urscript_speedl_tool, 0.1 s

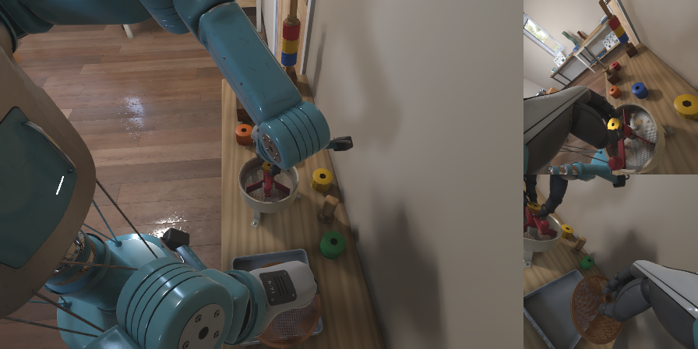R 23 433 87, -1 100 0, 95 1 33, 13, tips 14 32 124, 24 60 125, 6 61 124. L 12 448 342, 0 100 0, 38 0 -92, 18, tips 15 -31 124, 24 -64 125, 6 -66 125. Base. Camera 586, -1 81 58, 100 1 0

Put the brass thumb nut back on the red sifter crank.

speedl(in_tool([0.000, 0.000, 0.000, 0.00, 0.00, 0.00]), a=5) # right
rq_move(255) # right
set_thumb([0.000, 0.000, 0.000]) # right
set_index([0.000, 0.000, 0.000]) # right
set_middle([0.000, 0.000, 0.000]) # right
speedl(in_tool([0.000, 0.001, -0.010, 0.00, 0.00, 1.90]), a=5) # left
rq_move(246) # left
set_thumb([0.000, 0.000, 0.000]) # left
set_index([0.000, 0.000, 0.000]) # left
set_middle([0.000, 0.000, 0.000]) # left
set_base([0.000, 0.000, 0.00])
